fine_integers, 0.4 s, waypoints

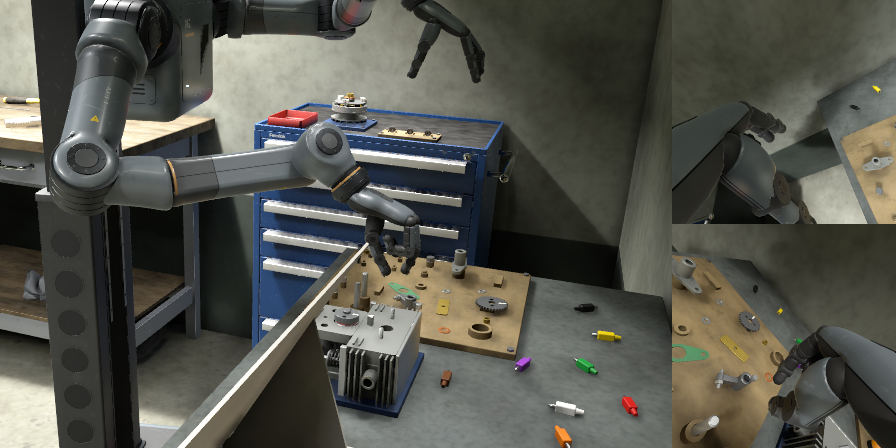R 538 -331 92, 13 -14 -98, 99 -3 13, 5, tips 17 31 123, 25 62 124, 6 44 75, -13 40 66. L 606 -12 363, 0 0 -100, -100 0 0, 96, tips 17 13 122, 29 -106 123, 6 -107 125, -18 -107 121. Base. Camera 523 -1417 522, -7 95 -32, 99 9 4
53793,-33064,9234,21325,20407,-104,483,1686,3127,12306,2483,6156,12449,560,4364,7469,-1310,4013,6647,60610,-1225,36297,-22207,22209,16,9600,1687,1264,12196,2906,-10597,12349,560,-10688,12460,-1799,-10703,12098,0,0,0

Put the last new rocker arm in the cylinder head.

55903,-28919,4766,18663,21406,-1392,490,1695,3120,12304,2464,6164,12447,560,4372,7437,-1314,4012,6657,60610,-1228,36296,-22213,22218,11,9600,1687,1264,12196,2906,-10597,12349,560,-10688,12460,-1800,-10704,12098,-1,0,-2
